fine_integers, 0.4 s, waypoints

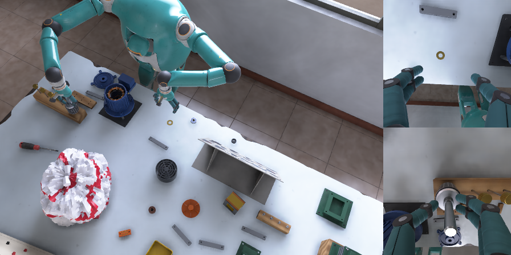R 554 -183 149, 0 -1 -100, 5 -100 1, 32, tips 0 -25 146, 12 24 147, -12 24 147. L 320 265 151, 0 -1 -100, 1 -100 1, 92, tips 0 55 145, 12 -54 147, -12 -54 147. Base. Camera 1022 740 1529, -42 -19 -89, -48 88 4
55402,-18319,14892,31261,836,42,3212,0,-2522,14550,1152,2404,14657,-1151,2396,14688,31987,26488,15113,31324,225,-11,9208,0,5527,14518,1152,-5404,14670,-1152,-5379,14698,0,0,0

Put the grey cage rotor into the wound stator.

55397,-18316,14906,31263,836,42,1656,0,-1685,14549,1151,1593,14658,-1151,1416,14692,31982,26481,15103,31323,223,-16,9263,0,5560,14515,1152,-5443,14666,-1151,-5418,14694,-7,-10,0
